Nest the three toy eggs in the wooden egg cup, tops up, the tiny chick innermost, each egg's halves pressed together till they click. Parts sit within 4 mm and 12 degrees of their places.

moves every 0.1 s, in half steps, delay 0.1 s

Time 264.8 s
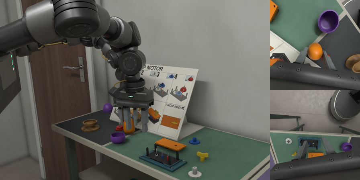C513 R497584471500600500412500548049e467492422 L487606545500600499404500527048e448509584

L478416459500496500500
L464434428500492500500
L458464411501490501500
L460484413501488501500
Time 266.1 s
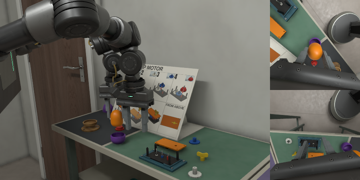C513 R497584471500600500412500548049e467492422 L476591523500600500401500517048e447499572

L500562500
L500564500
L500552500
L500536500499500499500
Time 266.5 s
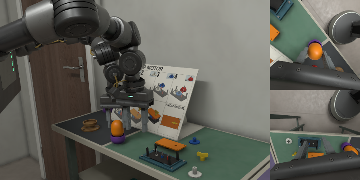C513 R497584471500600500412500548049e467492422 L476601523500600500401500517048e448507571

L499524501
hold
hold
L500500500
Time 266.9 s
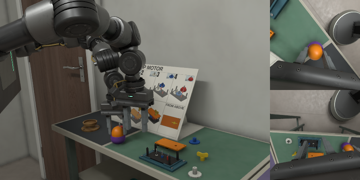C513 R497584471500600500412500548049e467492422 L476608523500600500401500517048e448511571

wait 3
L500500500500500500514
L500500500500500500511
hold
hold
L500498500
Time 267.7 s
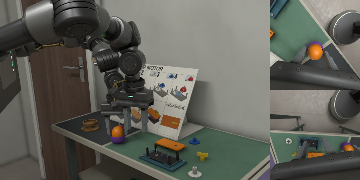C513 R497584471500600500412500548049e467492422 L476608523500600500401500517059e448511571

L500488500
L499472501500500500504
L493448513
L485432530
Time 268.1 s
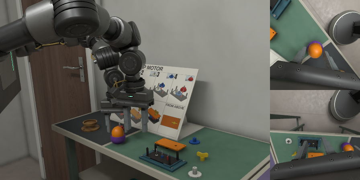C513 R497584471500600500412500548049e467492422 L477605523500600500401500517059e448509571

L471446561500498500500
L457474590500498500504
L449494607
L449502609499496501504
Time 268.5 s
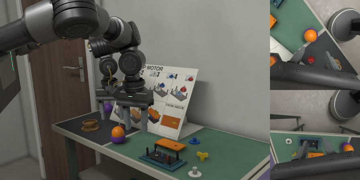C513 R496584471500600500412500548049e467492422 L471596534501600500401501516067e446502584

L449504609e467488608
L447506608501496501500e463492604
L449504607e457494601
L447504611501496501505
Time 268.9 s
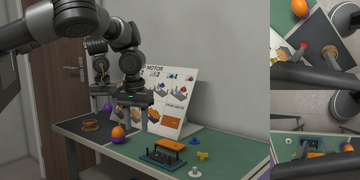C513 R497584471500600500412500548049e467492422 L460596558501600500401501514071e440500606

L449504609
L450506611
L453506611500496500500
L460504612
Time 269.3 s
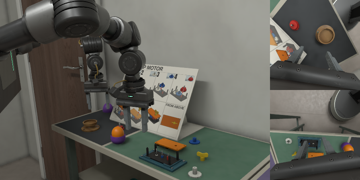C513 R497584471500600500412500548049e467492422 L451597577500600500401500512076e429500627

L464504613501496501500e420502581
L473504616e419498571
L486504618501496501500
L503504617
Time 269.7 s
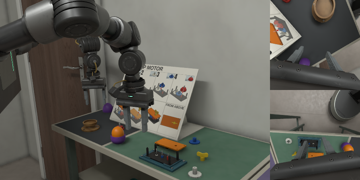C513 R497584471500600500412500548049e467492422 L444598603500600500400500510076e413501644

L528504611500496500500
L549510601
L553536580
L543562556501498501500
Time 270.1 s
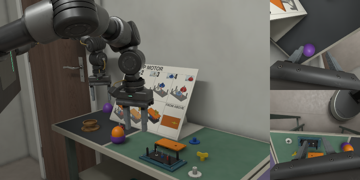C513 R496584471500600500412500548049e467492422 L450600624500600499400500508076e403503652

L524572529
L510566510
L501550499
L500536497
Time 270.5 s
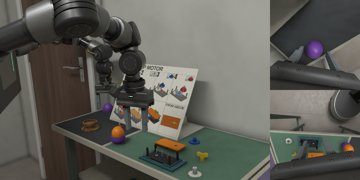C513 R497584471500600500412500548049e467492422 L455612630499600499400499507076e407511651

L499518499
L499508499
hold
hold
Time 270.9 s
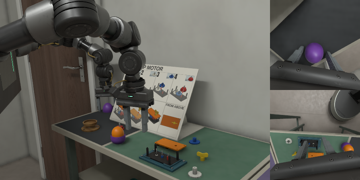C513 R497584471500600500412500548049e467492422 L455617630500600500400500507076e408514651

hold
L501498499500500500488
L504498499500500500475
hold
hold
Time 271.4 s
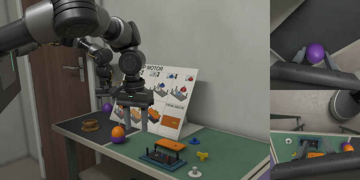C513 R497584471500600500412500548049e467492422 L455616629500600500400500507059e408514650

hold
L500498500
L500486500500500500490e501486499
L500470500
L500444500
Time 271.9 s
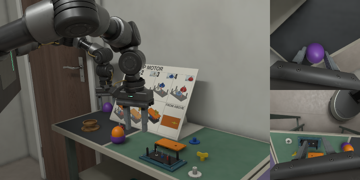C513 R497584471500600500412500548049e467492422 L455616629500600500400500507058e408513650

L497422494
L493408476
L484412451500500500500
L472440422
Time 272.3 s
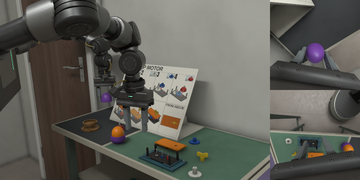C513 R497584471500600500412500548049e467491422 L455602628500600499400500507058e405505651

L468468401e520470477
L472490389e541482464
L485496384
L500500380
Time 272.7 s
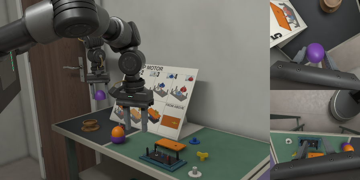C513 R496584471500600500412500548049e467492422 L449593610500600500400500507058e408499648

L514502382
L527500384
L534500385e576494412
L540500388
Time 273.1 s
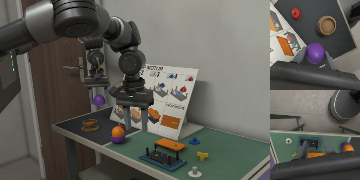C513 R497584471500600500412500548049e467492422 L452593584500600500400500507058e423498634

L541500389
L544498392
L546500391
L547498392
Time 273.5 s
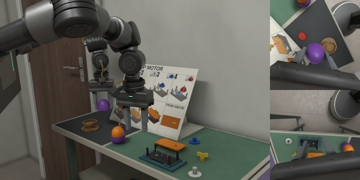C513 R497584471500600500412500548049e467492422 L459593565500600500400500507058e436498615

L544500392
L544498392
L546500393
L543498399
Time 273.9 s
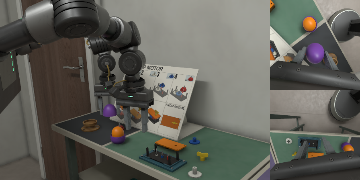C513 R497584471500600500412500548049e467492422 L469593541499600500400499507058e444500594

L537500411
L528500435
L518500459
L510498482
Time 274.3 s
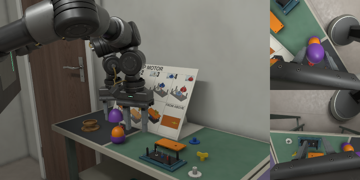C513 R497584471500600500412500548049e467492422 L476593524500600500400500507058e447502575

hold
hold
hold
hold
L497514500
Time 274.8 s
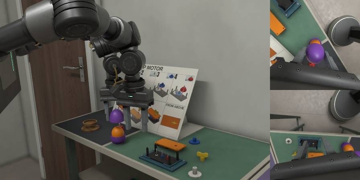C513 R497584471500600500412500548049e467492422 L477593523500600500400500507058e447502572

L499530501
L499550501
L500560500
L499556499
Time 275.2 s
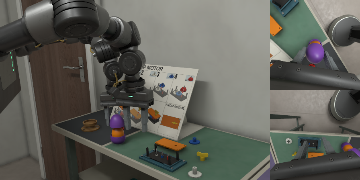C513 R497584471500600500412500548049e467492422 L476600523500600500400500507058e448506572

L500542500
L500526500
L500518500
L500512500
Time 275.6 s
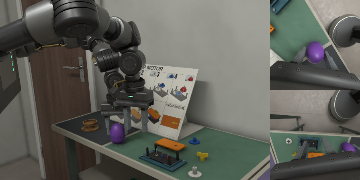C513 R497584471500600500412500548049e467492422 L476608523500600500400500507058e448512571

L500510500
hold
hold
L500494500
L500478500
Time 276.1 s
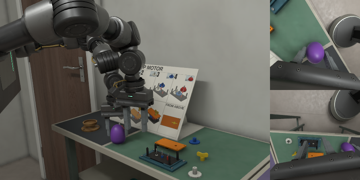C513 R496584471500600500412500548049e467492422 L476609523500600500400500507058e449513571

L500446503e496456504
L494420506
L476414524
L459426547
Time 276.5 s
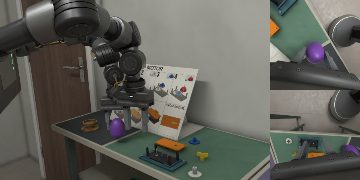C513 R497584471500600500412500548049e467492422 L476600523500600500400500507058e448506572

L441450571
L432476584
L425494591
L424498588
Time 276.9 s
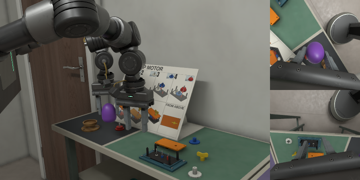C513 R497584471500600500412500548049e467492422 L468590533501600500400501507058e445497588

L424500588
L424500588e464492591
L430502583e463494581
L437500573e463494572
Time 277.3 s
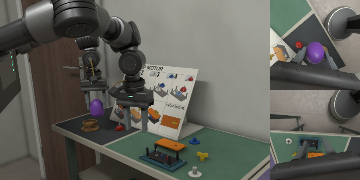C513 R497584471500600500412500548049e467492422 L453589551501600500400501507058e439496608

L452502554
L469500534
L487500516
hold
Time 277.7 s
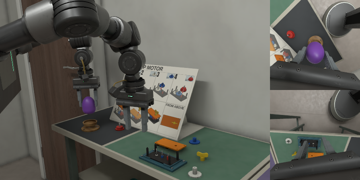C513 R496584471500600500412500548049e467492422 L442589564500600499400500507058e433495619

hold
hold
hold
L499512501
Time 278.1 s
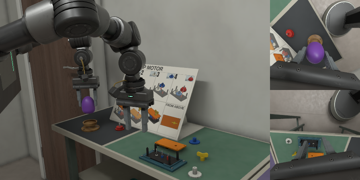C513 R497584471500600500412500548049e467492422 L442589565500600500400500507058e433495620

L499528501
L500548500
L500558500
L500550500
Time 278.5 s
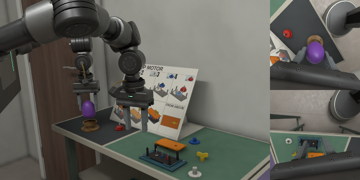C513 R497584471500600500412500548049e467492422 L441596565500600500400500507058e434500620

L500532500
hold
L497504500
hold
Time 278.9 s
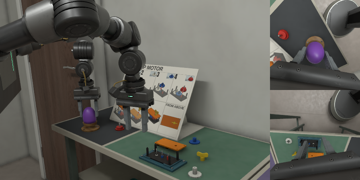C513 R497584471500600500412500548049e467492422 L442602565500600500400500507058e435506619

hold
L500500500
hold
L500502500
L500504500500500500517
hold
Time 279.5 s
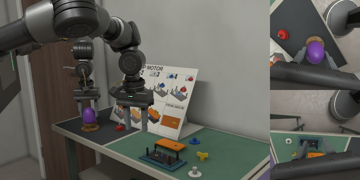C513 R497584471500600500412500548049e467492422 L441602565500600500400500507058e435506619

hold
hold
hold
hold
L500492500
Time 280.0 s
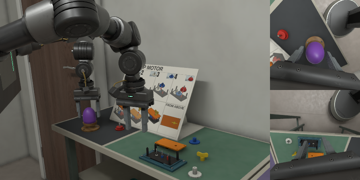C513 R497584471500600500412500548049e467492422 L441603565500600500400500507075e436507619

L500482500
L500462500
L500438500e486444506
L493416493e483428497
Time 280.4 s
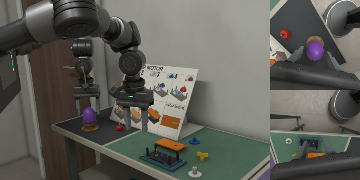C513 R497584471500600500412500548049e467492422 L441598565500600500400500507075e435504620

L481404482e482418490
L469408469e484422479
L461422462
L464442465
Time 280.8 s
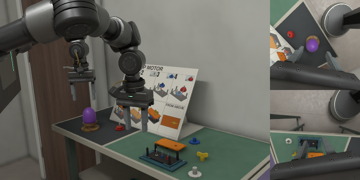C513 R496584471500600500412500548049e467492422 L437580561500600500400500507075e431489618

L474462475
L486480486
L493492493
hold
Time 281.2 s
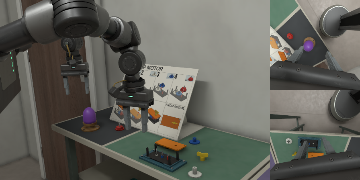C513 R497584471500600500412500548049e467492422 L433573557500600500400500507075e430481614

hold
hold
L506510506500496500500
L514522514500490500500
L529542528500482500500
